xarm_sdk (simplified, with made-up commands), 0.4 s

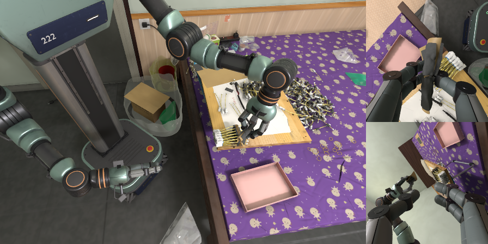R 460 -85 776, 57 79 -21, -52 15 -84, 23, tips 0 -21 146, 12 20 146, -12 20 146. L 646 201 827, -1 -17 -99, -100 4 0, 0, tips 0 10 147, 12 -6 148, -12 -7 148. Camera 683 -233 1390, -35 47 -81, 79 61 1
right.set_servo_cartesian([459.7, -85.5, 776.0, -104.1, 29.6, -42.8])
right.set_gripper_position(158)
right.move_thumb(0.0, -20.7, 145.6)
right.move_index(11.5, 19.8, 146.5)
right.move_middle(-11.5, 19.8, 146.5)
left.set_servo_cartesian([646.2, 201.5, 826.6, -180.0, -9.5, -92.0])
left.set_gripper_position(0)
left.move_thumb(0.0, 10.4, 146.8)
left.move_index(11.5, -6.1, 148.3)
left.move_middle(-11.5, -7.4, 147.8)

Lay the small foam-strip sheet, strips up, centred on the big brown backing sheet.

right.set_servo_cartesian([490.5, -50.6, 785.8, -103.0, 46.9, -44.4])
right.set_gripper_position(159)
right.move_thumb(0.0, -21.0, 145.7)
right.move_index(11.5, 20.0, 147.1)
right.move_middle(-11.5, 20.0, 147.1)
left.set_servo_cartesian([639.5, 166.5, 823.0, -180.1, -8.7, -108.1])
left.move_thumb(0.0, 1.0, 143.2)
left.move_index(11.5, 2.1, 144.7)
left.move_middle(-11.5, -1.1, 144.5)
